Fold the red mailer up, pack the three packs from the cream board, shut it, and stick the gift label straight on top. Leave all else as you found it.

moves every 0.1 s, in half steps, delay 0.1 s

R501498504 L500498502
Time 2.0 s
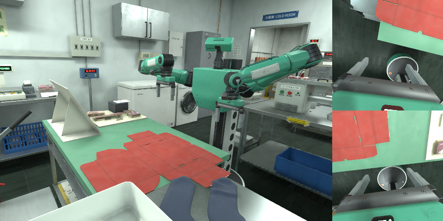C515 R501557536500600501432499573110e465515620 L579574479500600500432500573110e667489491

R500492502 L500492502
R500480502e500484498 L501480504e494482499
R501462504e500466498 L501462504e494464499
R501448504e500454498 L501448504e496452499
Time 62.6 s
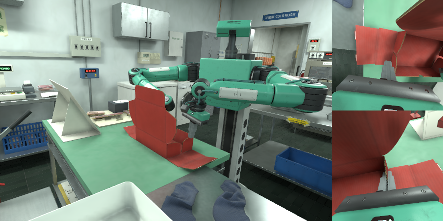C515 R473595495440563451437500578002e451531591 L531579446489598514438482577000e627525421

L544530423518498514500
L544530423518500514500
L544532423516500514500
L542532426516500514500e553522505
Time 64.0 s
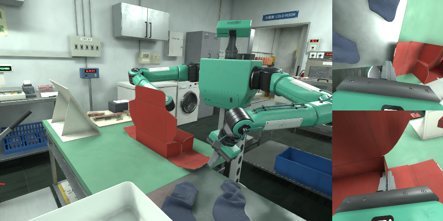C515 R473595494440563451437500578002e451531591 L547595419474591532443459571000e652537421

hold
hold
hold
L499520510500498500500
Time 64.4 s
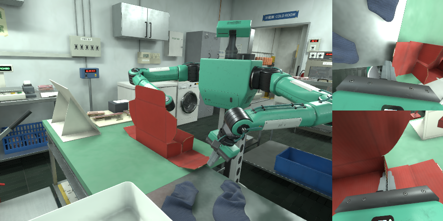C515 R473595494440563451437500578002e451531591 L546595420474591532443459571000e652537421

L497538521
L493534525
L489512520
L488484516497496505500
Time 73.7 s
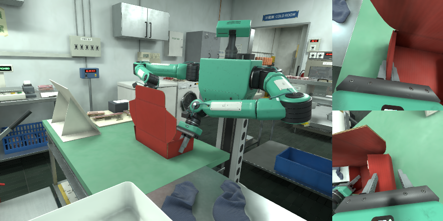C515 R476576507490582444441541570060e454519627 L519599453459585466436500577009e619537423

R535536461
R530546470
R523552477505498503500
R516546484522498511500
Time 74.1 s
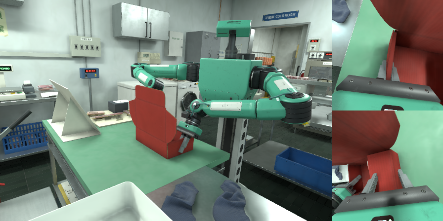C515 R483584499490582443441541570060e451523615 L519599453459585466436500577009e619537423

R513538490539496519500e496482396
R509538495554496523500
R508550499557496520500
R503548504540498513500
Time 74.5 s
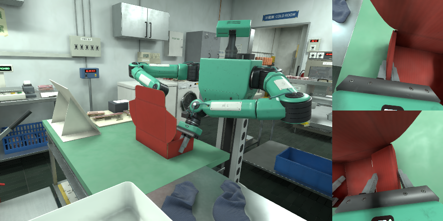C515 R485592497480593468436512576061e450521597 L519599453459585466436500577009e619537424

R497538510517498506489
R492530515
R492524515500500498490
R490516515500500498481
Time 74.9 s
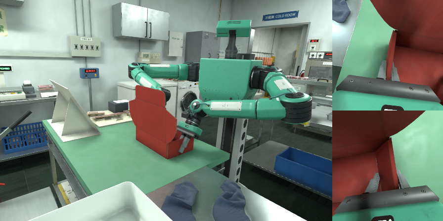C515 R484599499476595480435500576043e451521587 L519599453459585466436500577009e619537423

R490510515500500500460
R491504511
R491504511
R493504509
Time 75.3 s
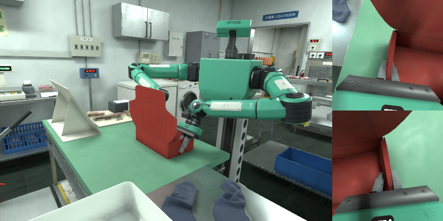C515 R482600501477595478436502577022e451522591 L519599453459585466436500577009e619537423

hold
hold
hold
R500508498493498509500 L503486504500500500519
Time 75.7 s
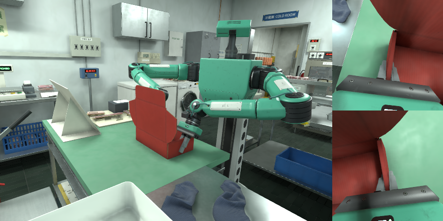C515 R481600502476595480436500577009e451522592 L519599452459585466436500577009e619537424

R495512495483498521500 L505468507e501480496
R491512493477500527500 L509450507504500497500e499466496
R491516493477500527500 L511444509509500493500
R493520495482500519500 L511440509511500488500
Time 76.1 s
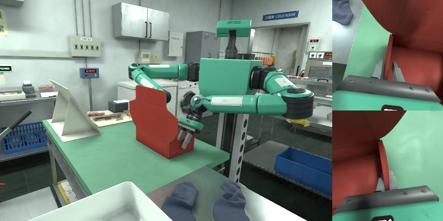C515 R480599501465589471435500576009e451523592 L520593454461586467436500577028e619533423

R496522499491502509500 L513440506510500486500
R496524501 L520428497516500482500
L525424489519500477500
L519446489514500482500
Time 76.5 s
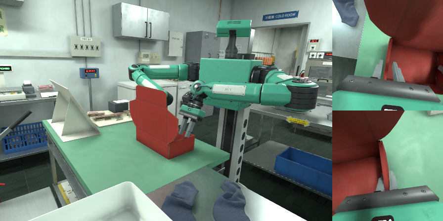C515 R480599500460585466435500576009e451524592 L524579454471593476436500577028e620525422

hold
L500498498502500498500
hold
hold
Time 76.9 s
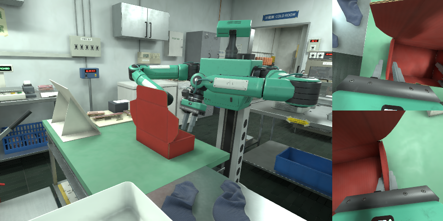C515 R480599500460585466435500576009e451525592 L526574453476595480436500577028e621521422

hold
hold
L500500500
L500502498
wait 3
R498526500
R498530500
R496534501
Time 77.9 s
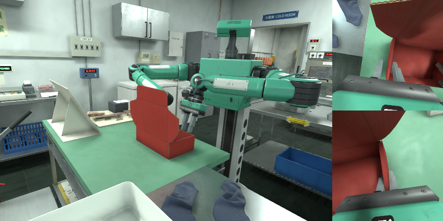C515 R480599500460585466435500576009e451525591 L526574453476595480436500577028e621522422

R496540501
R496544503
R498546502
hold
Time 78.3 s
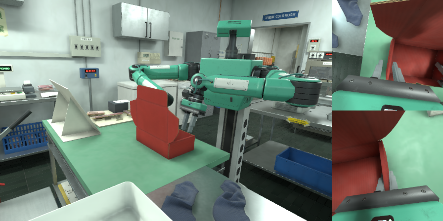C515 R480600500459585466435500576010e451525591 L526574453476595480436500577028e621522422

hold
hold
R501506504500500500519 L503478490501518506507e525488493
R503474508 L505456481502538512500
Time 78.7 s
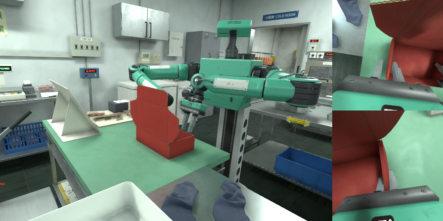C515 R480600500460585466435500576011e451525591 L526574453476595481437500578028e621522422

R507446507502500498500 L511442476501554520500
R514432512505500493500 L517442477501566524500
R516434514507500491500 L518448471501570524500
R512438515509500489500 L517458463501570524500
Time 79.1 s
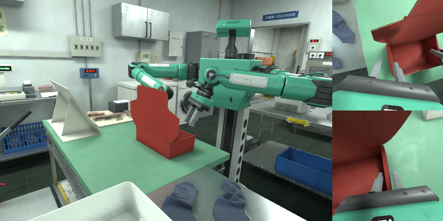C515 R482591502463588469435500576028e451520593 L528563448458591496474493596035e636520419

R501430520516500482500e502452518 L514462458501570524500
R488424530521500477540 L512464456501570524500e545518502
R471446542516500484540 L504466455501572524500
R458478550505500493540 L492470457501572524500
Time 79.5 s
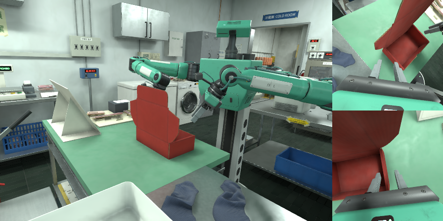C515 R480576508475595480435500576062e451511602 L530554437447581525532491594035e651525419

R448498551500500498533 L475480461501570524500
R446500552500502500500 L459486467501568522500
R446500552500508500500 L452494472500550516500
R446500552500516498500e508504561 L454496474500532512500
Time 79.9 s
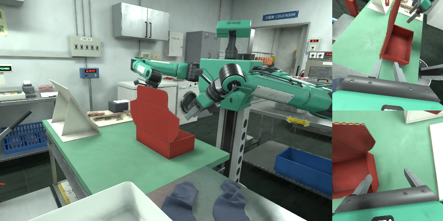C515 R470575517476595480436500577095e451512613 L524551430452573549569497572035e643530419

R448500549495538497500e509502549 L474496485499514506500
R450500549493562495500 L494498497
R452502549491574493500 L502500502498500500500
R450500547491578491500
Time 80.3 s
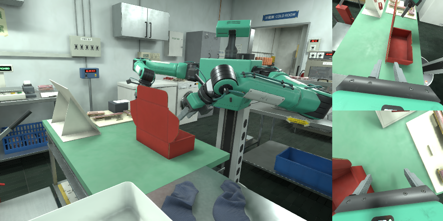C515 R459576527473595485464505593095e453513625 L519551428455572553576500565035e633531420

R448502545491576491500
R446502546491576491500
R448502547491576493500e508504527
R448500547491576493500e507502523
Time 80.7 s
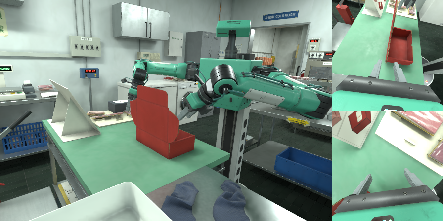C515 R448576537473596493519512597095e455516633 L519551428455572553576500565035e633531420

R448500547491576493500e507504521
R448502545491576493500e506506517
R448502545491576493500e506506515
R448502547491576491500e506506513
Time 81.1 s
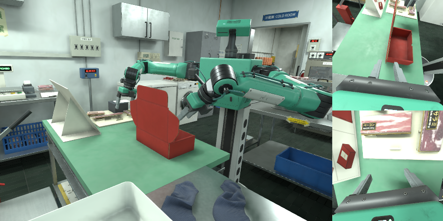C515 R437577547477597501568516572095e457516639 L519551428455572553576500565035e633530420

R448500547491576491500e506504513
R448500547491576493500e506502511
R448500547491576493500e506502511
R450500545491574493500
